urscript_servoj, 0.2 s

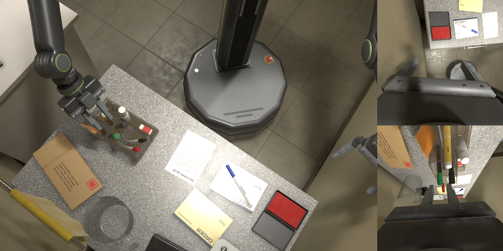R joints -29 80 94 114 -39 113, 374 -544 168, 47 33 -82, -64 77 -5, 31. L joints 45 0 75 26 -106 146, 630 71 218, 10 -38 -92, -82 -56 14, 110. Torso joints 828. Camera 723 -367 1106, -30 5 -95, 17 99 0
servoj([-0.5055, 1.3940, 1.6426, 1.9929, -0.6833, 1.9759]) # right
rq_move(183) # right
servoj([0.7833, 0.0014, 1.3066, 0.4502, -1.8475, 2.5458]) # left
rq_move(0) # left
set_torso([0.828])

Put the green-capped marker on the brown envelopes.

servoj([-0.4215, 1.2941, 1.6177, 1.8636, -0.7564, 2.0331]) # right
servoj([0.7840, 0.0013, 1.3047, 0.4497, -1.8468, 2.5456]) # left
